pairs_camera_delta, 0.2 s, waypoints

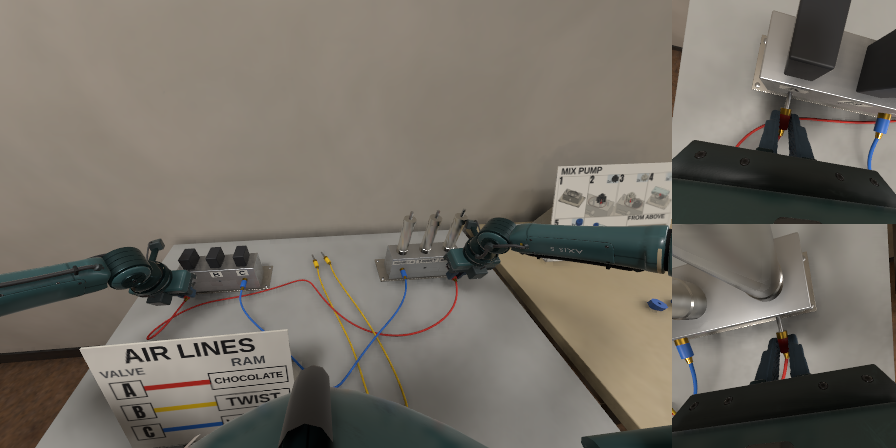R 340 146 644, -1 58 81, 100 -6 6, 14. L -397 184 597, -4 49 87, 100 -4 7, 14. Base. Camera 579, 0 -77 -63

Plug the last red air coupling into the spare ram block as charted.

R: position x=-1 y=-1 z=+0 rotation rx=+0.6 ry=-0.7 rz=+0.1 grip=-13 | L: position x=+1 y=-1 z=+1 rotation rx=+0.1 ry=+0.3 rz=+0.1 grip=-14 | base forward=+0 left=+0 turn_left=+0.0
